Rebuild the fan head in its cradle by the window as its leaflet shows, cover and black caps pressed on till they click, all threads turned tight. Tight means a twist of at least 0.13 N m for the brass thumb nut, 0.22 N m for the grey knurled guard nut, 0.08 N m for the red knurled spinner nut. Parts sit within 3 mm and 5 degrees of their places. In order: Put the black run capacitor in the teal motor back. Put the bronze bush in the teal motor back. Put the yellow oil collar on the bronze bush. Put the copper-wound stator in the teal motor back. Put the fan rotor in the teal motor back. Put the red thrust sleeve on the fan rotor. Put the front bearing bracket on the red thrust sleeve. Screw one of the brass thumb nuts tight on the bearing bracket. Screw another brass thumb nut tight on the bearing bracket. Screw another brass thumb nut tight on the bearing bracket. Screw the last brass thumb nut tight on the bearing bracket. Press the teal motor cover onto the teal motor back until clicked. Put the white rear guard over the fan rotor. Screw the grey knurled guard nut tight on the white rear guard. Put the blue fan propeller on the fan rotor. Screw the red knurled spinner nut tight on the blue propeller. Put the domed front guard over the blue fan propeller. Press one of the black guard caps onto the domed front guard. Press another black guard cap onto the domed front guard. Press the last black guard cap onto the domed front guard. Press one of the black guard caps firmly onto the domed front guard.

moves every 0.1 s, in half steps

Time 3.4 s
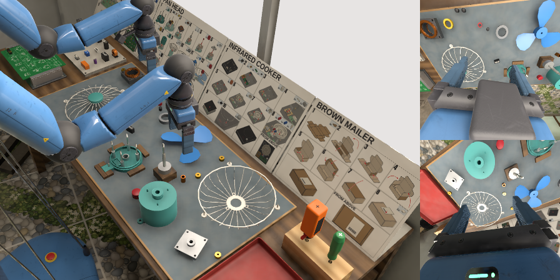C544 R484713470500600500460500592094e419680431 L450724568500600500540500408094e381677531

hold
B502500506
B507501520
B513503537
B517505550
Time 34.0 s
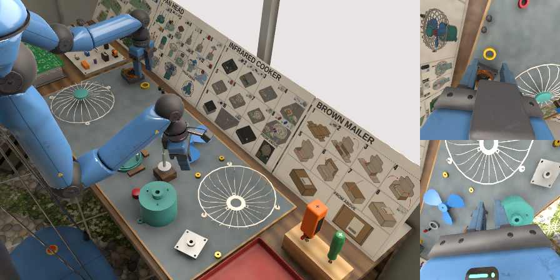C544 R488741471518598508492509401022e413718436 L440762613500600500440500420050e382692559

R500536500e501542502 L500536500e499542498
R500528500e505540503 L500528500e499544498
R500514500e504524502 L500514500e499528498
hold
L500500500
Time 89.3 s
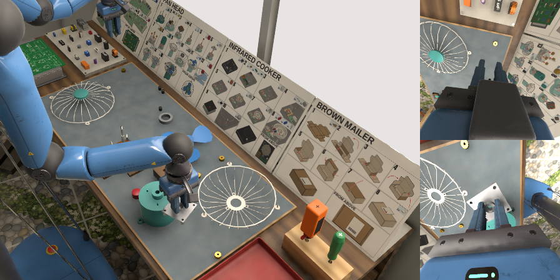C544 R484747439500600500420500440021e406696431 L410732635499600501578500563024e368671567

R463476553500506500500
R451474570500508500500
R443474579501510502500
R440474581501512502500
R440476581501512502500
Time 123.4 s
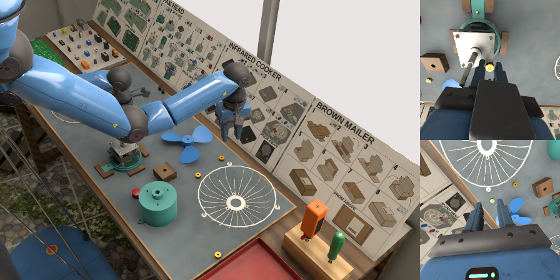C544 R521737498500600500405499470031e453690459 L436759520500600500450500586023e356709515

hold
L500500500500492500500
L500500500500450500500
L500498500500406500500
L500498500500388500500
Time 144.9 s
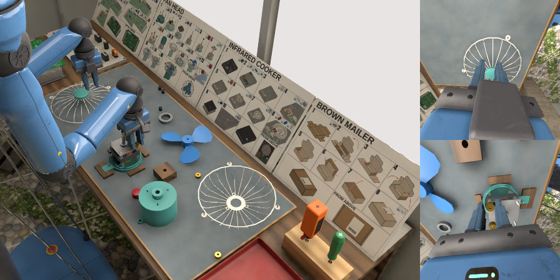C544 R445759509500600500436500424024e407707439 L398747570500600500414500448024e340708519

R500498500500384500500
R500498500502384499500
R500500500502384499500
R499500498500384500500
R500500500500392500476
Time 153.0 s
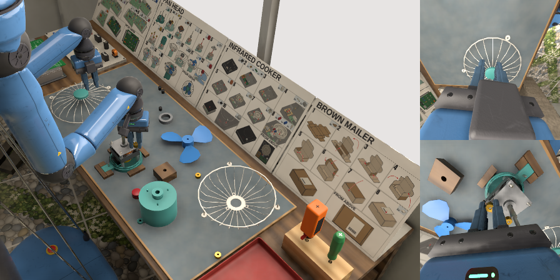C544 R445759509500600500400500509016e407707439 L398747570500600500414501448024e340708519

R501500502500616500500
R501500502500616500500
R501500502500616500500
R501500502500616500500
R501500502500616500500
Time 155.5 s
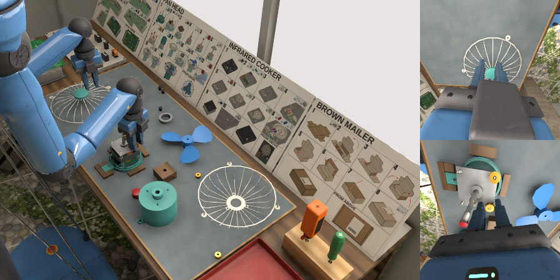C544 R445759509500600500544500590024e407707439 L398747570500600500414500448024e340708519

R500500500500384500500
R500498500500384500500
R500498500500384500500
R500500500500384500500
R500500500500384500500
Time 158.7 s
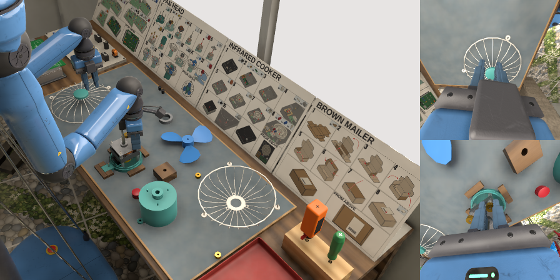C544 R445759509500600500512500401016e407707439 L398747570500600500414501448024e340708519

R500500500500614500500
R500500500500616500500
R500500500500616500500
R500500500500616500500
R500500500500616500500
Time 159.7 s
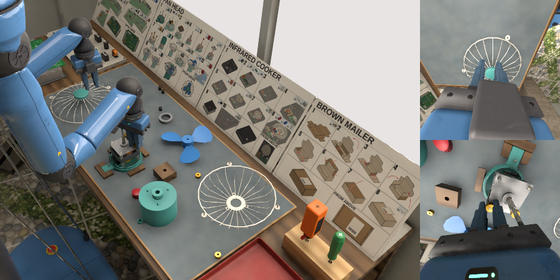C544 R445759509500600500413500550016e407707439 L398747570500600500414501448024e340708519

R501500502500596500500
R501500502502592499500
R501500502500592500500
R501500502501592502500
R501500502502592499500
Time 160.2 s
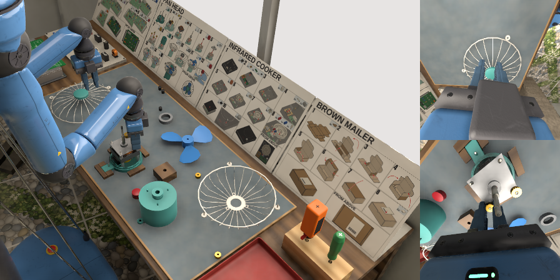C544 R445759509500600500482500598017e407707439 L398747570500600500414501448024e340708519

R501500502500592500500
R500500500501592502500
R500500500500592500500
R498500501500592500500
R498500501500592500500
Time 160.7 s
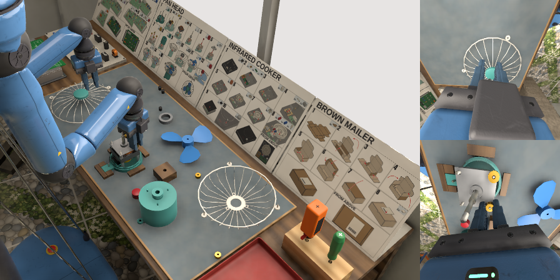C544 R445759509500600500564500577017e407707439 L398747570500600500414501448024e340708519

R500500500500588500500
R500500500500556500500
hold
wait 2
R500500500500500500510
R500500500500500500507
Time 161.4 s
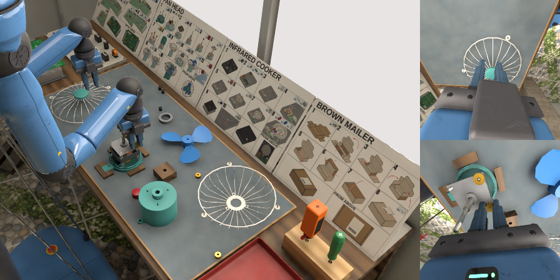C544 R445759509500600500585500552017e407707439 L398747570500600500414501448024e340708519

hold
hold
hold
hold
R500484500
R500458500
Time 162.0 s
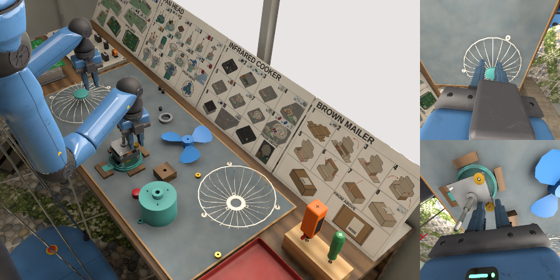C544 R445758509500600500585500552024e407707439 L398747570500600500414500448024e340708519

R500434500
R500422500
R503430495502500499500
R510454487506496498500
R525480470505480496508
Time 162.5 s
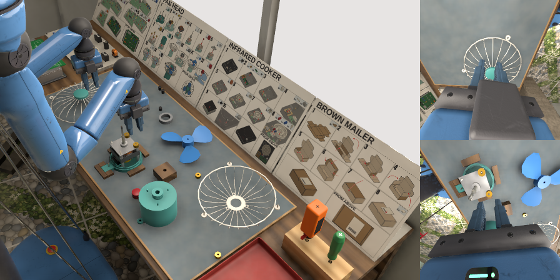C544 R446741508501600503585498553024e407707440 L398747570500600500414500448024e340708519

R538500449499458498500
R550514432496440501500
R557518424496432501500
R560518421496428501500
R559520420497426500500
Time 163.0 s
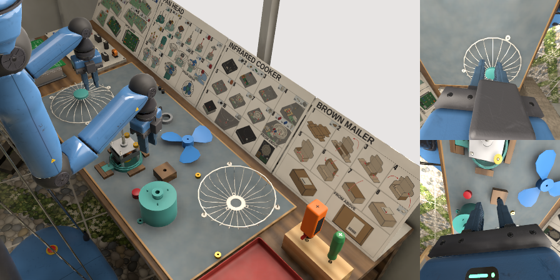C544 R460744489499600501544499590032e406708434 L398747570500600500414501448024e340708519

R559520420499426498500
R560518421498426497500
R560520421498428497500
R560520421499428498500
R562520420499426498500
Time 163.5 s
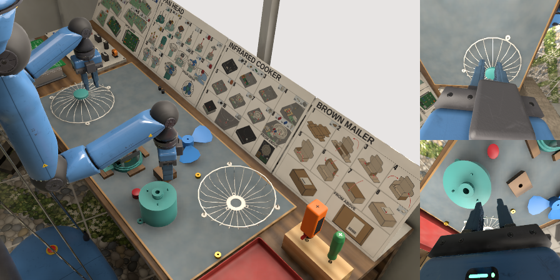C544 R476749467500600501476499597032e406708432 L398747570501600500414501448024e340708519

R562520420499426498500
R560520421499428498500
R560522421499428498500
R561524423499432498500
R558528423499436498500
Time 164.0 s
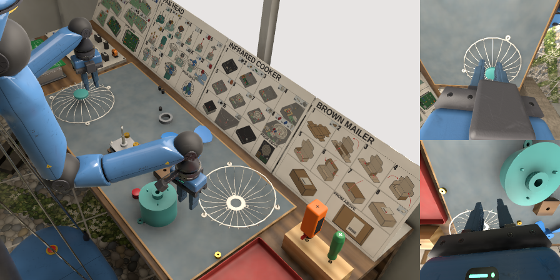C544 R492755445499600501420499560032e414707432 L398747570500600500414501448024e340708519

R558532423498436497500
R560532424498436497500
R558532425499436498500
R557532427499438498500
R548526438499450498500
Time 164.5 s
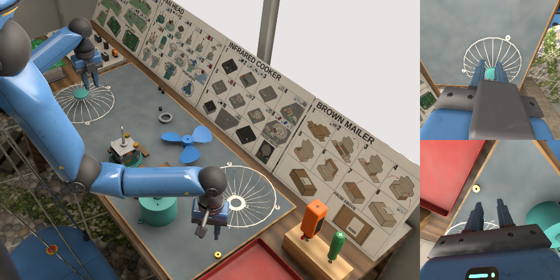C544 R507764424500600501400500503032e428704429 L398747570500600500414501448024e340708519

R535516457499466498500
R520508477499480498500
R508504491499492498500
hold
hold
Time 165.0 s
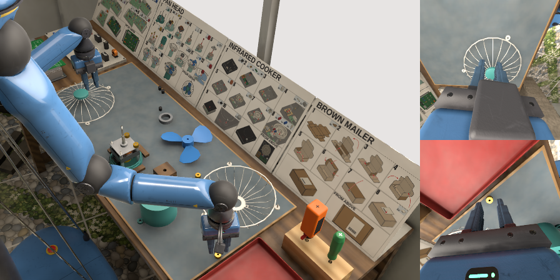C544 R512767418500600501401500485032e433702427 L398747570500600500414501448024e340708519

hold
R501512504
R502524506498498501500
R502534503
R501538502
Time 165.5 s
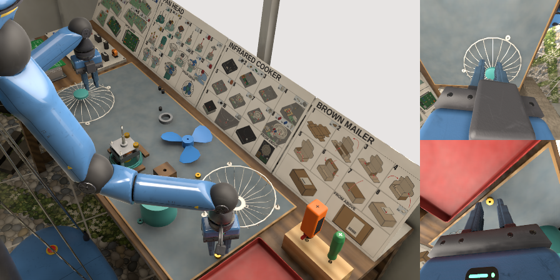C544 R513772419499600500401499485032e434702427 L398747570500600500414501448024e340708519

R500530500
R500520500
R500510500
hold
hold
R500500500500500500468
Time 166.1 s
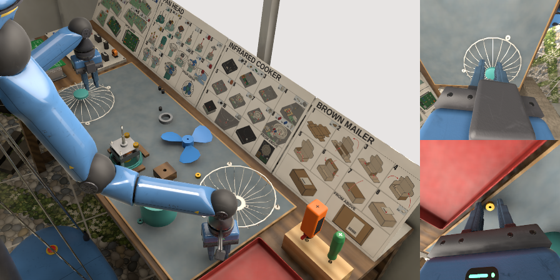C544 R513777419500600500401500485032e435702427 L398747570500600500414501448024e340708519

hold
hold
hold
hold
hold
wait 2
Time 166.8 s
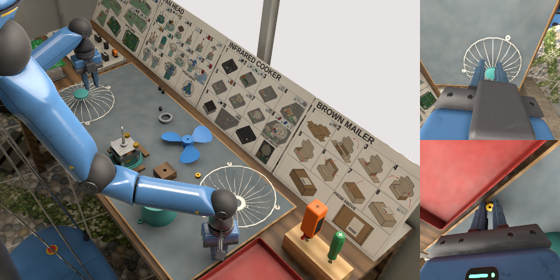C544 R513777419500600500401499485016e435701427 L398747570500600500414500448024e340708519

R495476504
R489456509500498497500
R473452527500486500500
R455456543501470502500
R442458556500456500500
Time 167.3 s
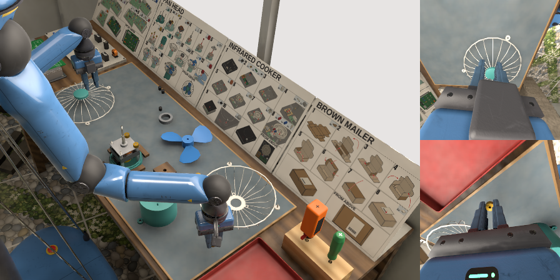C544 R507767424501600500404500474016e427704429 L398747570500600500414500448024e340708519

R433458566500446500500
R428458570498442501500
R428458570500442503500
R431460568501444502500
R434462565501450502500
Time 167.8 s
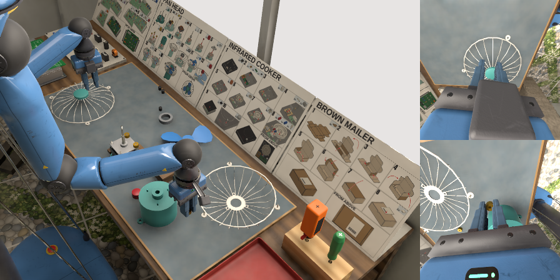C544 R489756443501600499430500429016e410708431 L398747570500600500414500448024e340708519

R446470554501462502500
R455478543501472502500
R450482550501470502500
R439486562500462500500
R430492569500450500500
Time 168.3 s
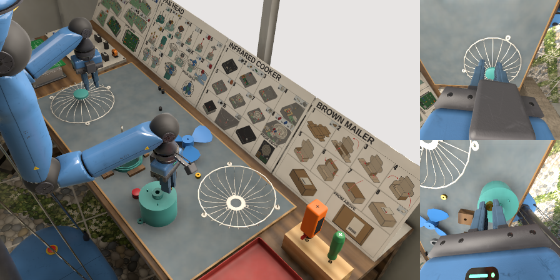C544 R474749458501600499458500409016e401708430 L399747570500600500414500448024e340708519

R425498573501442502500
R425504576501438502500
R423504577501438502500
R423504577501438502500
R425504576501438502500
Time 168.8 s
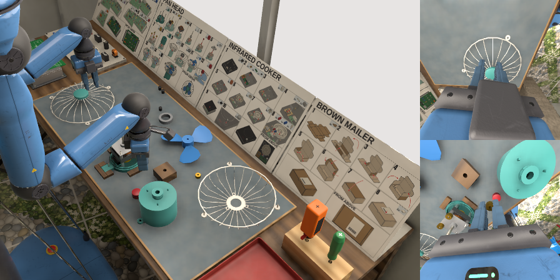C544 R453750479501600500514499401016e397708425 L398747570500600500414500448024e340708519

R425504576501438502500
R426504574501440502500
R436506567501450502500
R450508553501462502500
R469516532501480502500
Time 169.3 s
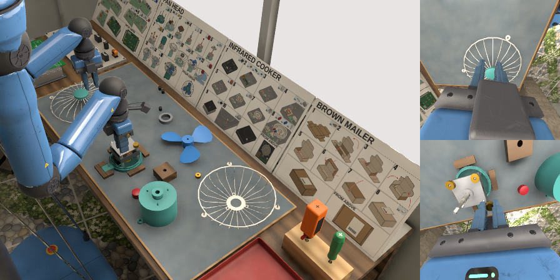C544 R435751498501600500560499420016e400708427 L398747570500600500414500448024e340708519

R485520517
R495514507
R498504501500500500500
hold
hold
R500500500
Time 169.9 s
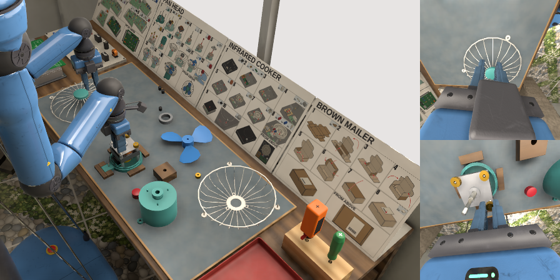C544 R433754500501600500562500421016e401708428 L398747570500600500414501448024e340708519

R500504497
R500508497
R500510497
R500510500
R500510500
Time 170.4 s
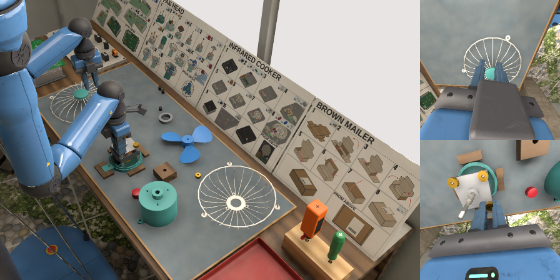C544 R434757499500600500562500421016e400708427 L398747570500600500414501448024e340708519

R500510500
R500508500
R500508500
hold
hold
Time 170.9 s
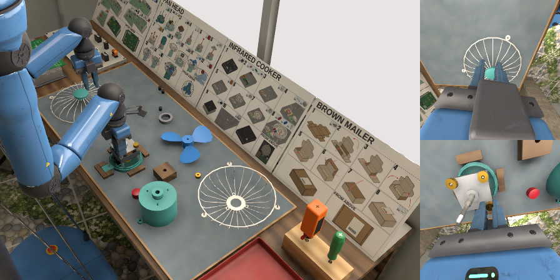C544 R433758500500600500562500421016e400708427 L398747570500600500414501448024e340708519

R500502500500548500500
R500502500500598500500
R500502500500614500500
R500502500500618500500
R500502500500618500500
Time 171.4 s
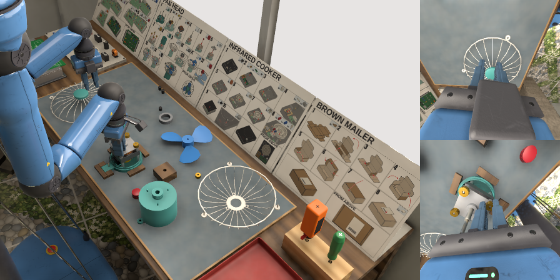C544 R433758500500600500475500403016e401708427 L398747570500600500414501448024e340708519

R500502500500618500500
R500502500500618500500
R500502500500618500500
R501502502500616500500
R501502502502616499500
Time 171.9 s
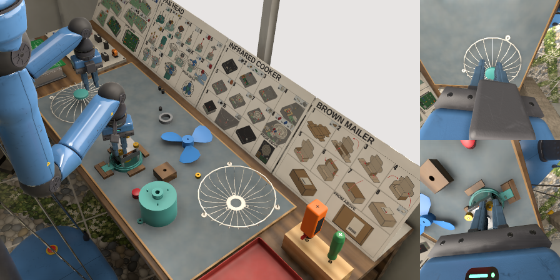C544 R434758500500600500402500479016e401708428 L398747570500600500414501449024e340708519

R503502500502618499500
R503502500500618500500
R502502499500618500500
R502502499500618500500
R502502499500618500500
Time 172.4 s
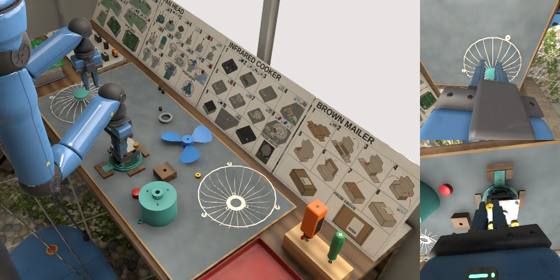C544 R434758500500600500438500578016e401708428 L398747570500600500414501448024e340708519

R502502499500618500500
R502504499500618500500
R502504499500618500500
R502504499500618500500
R502504499500618500500
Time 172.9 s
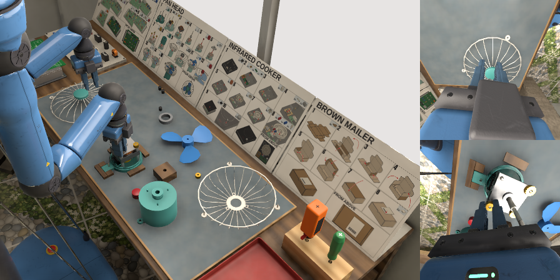C544 R434758500500600500543500590016e401708428 L398747570500600500414501448024e340708519

R502504499500618500500
R502504499499618498500
R502504499499618498500
R502504499500610500510
R502504499500568500508
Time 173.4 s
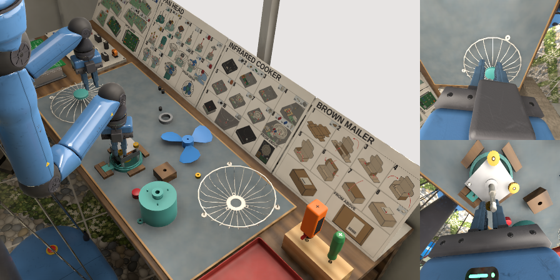C544 R434758500500600500600500509016e400708427 L398747570500600500414501448024e340708519

hold
hold
R500500500500494500500
R498498501500452500500
R498496501500406500500
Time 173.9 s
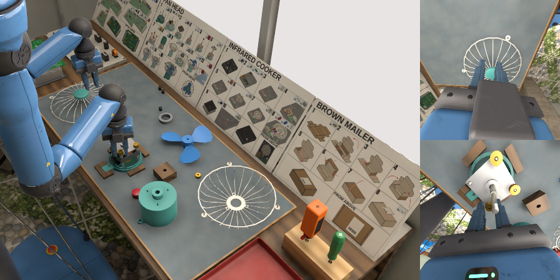C544 R434759500500600500595500530024e400708427 L398747570500600500414500449024e340708519

R500498500500388500500
R500498500500386500500
R500500500500384500500
R500500500500384500500
R500500500500384500500
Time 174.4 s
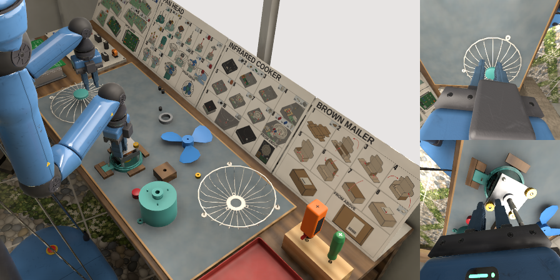C544 R434759500500600500516500599024e400708427 L398747570500600500414500448024e340708519

R500500500500384500500
R500500500500384500500
R500500500500384500500
R500498500500384500500
R500498500500384500500
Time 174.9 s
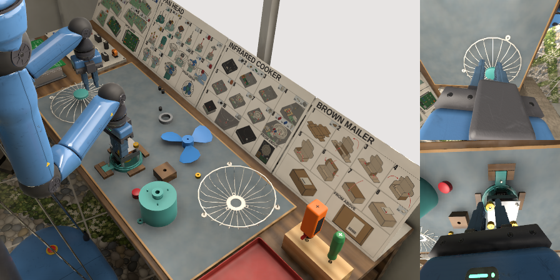C544 R434758500500600500419500558024e400708427 L398747570500600500414500448024e340708519

R499500498498384501500
R499500498500384500500
R500500500500382500500
R500500500500384500500
R500500500500384500500
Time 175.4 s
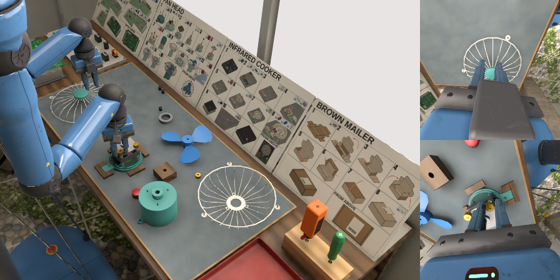C544 R434759500500600500412500453024e400708427 L398747570500600500414500448024e340708519

R500500500500384500500
R500500500500384500500
R500498500500384500500
R500498500500384500500
R500500500500384500500
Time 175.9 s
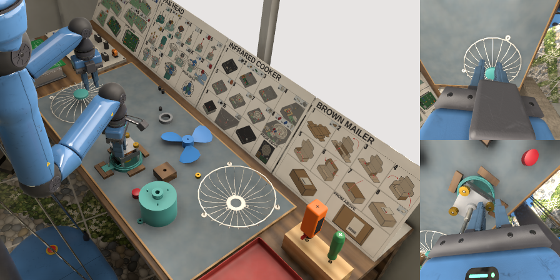C544 R434758500500600500503500400024e401708427 L398747570500600500414500448024e340708519

R500500500500384500500
R500500500502392499476
R500500500502434499500
R500500500500476500500
hold
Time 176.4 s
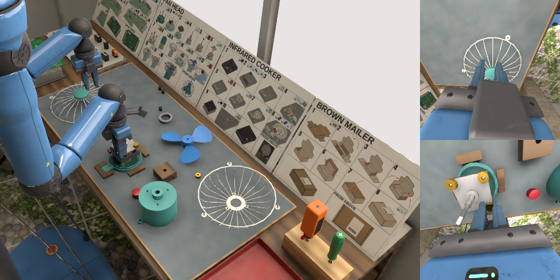C544 R434759500500600500562500422016e400708427 L398747570500600500414501448024e340708519

R500498500500508500500
R500498500500550500500
R500498500500594500500
R500498500500612500500
R500498500500616500500
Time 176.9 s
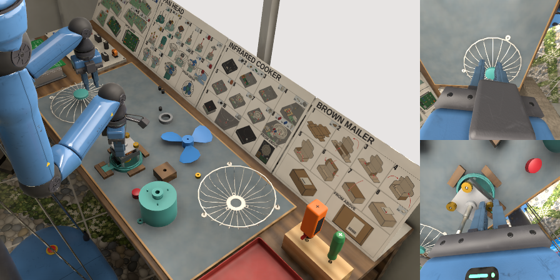C544 R434759500500600500497500400016e400708427 L398747570500600500414500448024e340708519

R500498500500616500500
R500498500500616500500
R500500500500616500500
R500500500500616500500
R500500500500616500500
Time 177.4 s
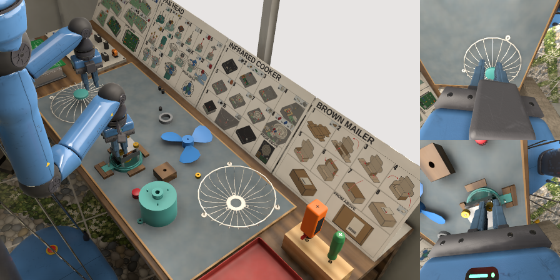C544 R434759500500600500409500459016e400708427 L398747570500600500414501448024e340708519

R500500500500616500500
R500500500500618500500
R500500500500616500500
R500500500500616500500
R500500500500616500500
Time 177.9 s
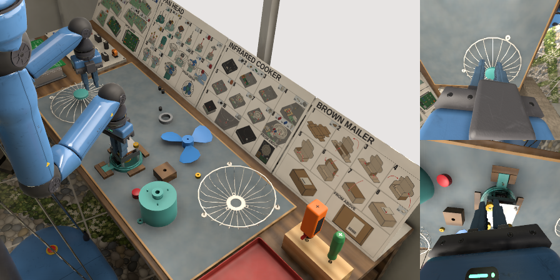C544 R434759500500600500423500563016e400708427 L398747570500600500414501448024e340708519

R500500500500616500500
R500500500500616500500
R500500500500616500500
R500500500500616500500
R500500500500616500500
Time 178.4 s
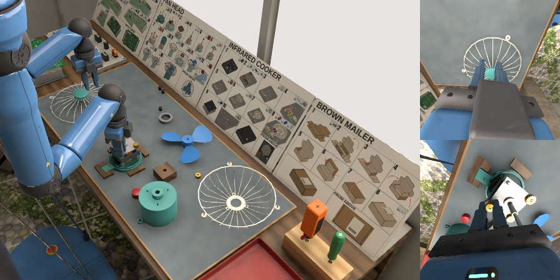C544 R434759500500600500523500597016e400708427 L398747570500600500414501448024e340708519

R500500500500616500500
R502500499500616500500
R502500499500618500500
R500500500500618500500
R500500500500608500510
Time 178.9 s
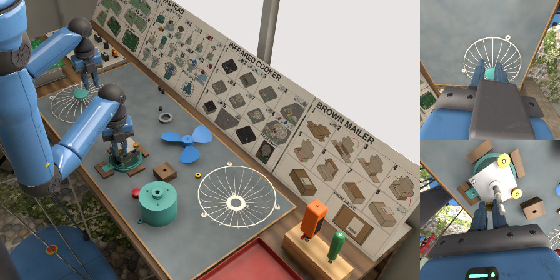C544 R434759500500600500597500523016e400708427 L398747570500600500414501448024e340708519

R500500500500566500507
hold
R500500500500504500500
hold
hold
